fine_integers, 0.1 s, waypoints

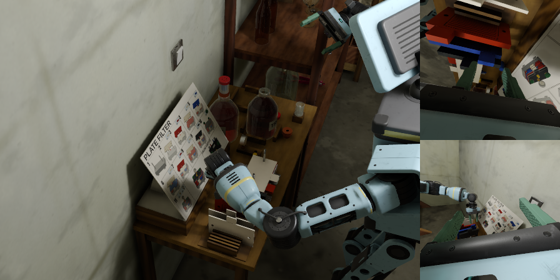R 393 -169 578, 47 88 -7, 81 -40 43, 110. L 528 220 167, 2 -39 -92, 100 7 -1, 50. Base. Camera 67 1290 1544, 31 -64 -71, -90 -44 0
39315,-16943,57766,-14650,-14046,-17950,11000,52778,21963,16692,19208,20708,-4028,4999,0,0,0

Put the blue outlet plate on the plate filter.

39302,-16961,57795,-14669,-14021,-17967,11000,52595,21713,16095,19240,20670,-3959,4999,5,-2,0
